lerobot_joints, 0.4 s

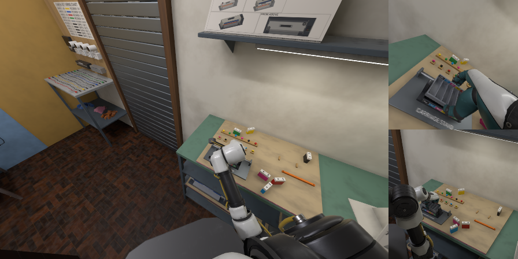R joints 0 7 119 -23 -85 49, 414 -342 85, 15 -3 -99, 64 -76 12, 49, tips 16 15 124, 24 79 125, 6 78 125, -10 43 56, -22 41 51. Torso joints 398. Base. Camera 75 -29 665, 69 -22 -69, -31 -95 0
{"j1.pos": -0.5, "j2.pos": 7.5, "j3.pos": 119.0, "j4.pos": -23.2, "j5.pos": -85.3, "j6.pos": 49.0, "grip.pos": 51, "thumb_x.pos": 15.7, "thumb_y.pos": 14.7, "thumb_z.pos": 124.4, "index_x.pos": 23.7, "index_y.pos": 78.6, "index_z.pos": 125.5, "middle_x.pos": 6.2, "middle_y.pos": 78.5, "middle_z.pos": 125.4, "ring_x.pos": -10.2, "ring_y.pos": 42.9, "ring_z.pos": 55.6, "little_x.pos": -21.9, "little_y.pos": 41.5, "little_z.pos": 50.7, "t1.pos": 398.2, "forward.pos": 0.0, "left.pos": 0.0, "turn_left.pos": 0.0}

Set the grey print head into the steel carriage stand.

{"j1.pos": -0.9, "j2.pos": 7.4, "j3.pos": 118.5, "j4.pos": -23.1, "j5.pos": -84.8, "j6.pos": 49.2, "grip.pos": 36, "thumb_x.pos": 18.2, "thumb_y.pos": 44.8, "thumb_z.pos": 117.4, "index_x.pos": 22.4, "index_y.pos": 63.3, "index_z.pos": 123.2, "middle_x.pos": 6.2, "middle_y.pos": 63.3, "middle_z.pos": 121.4, "ring_x.pos": -10.6, "ring_y.pos": 42.4, "ring_z.pos": 56.0, "little_x.pos": -21.5, "little_y.pos": 41.4, "little_z.pos": 50.8, "t1.pos": 398.2, "forward.pos": 0.0, "left.pos": 0.0, "turn_left.pos": 0.0}
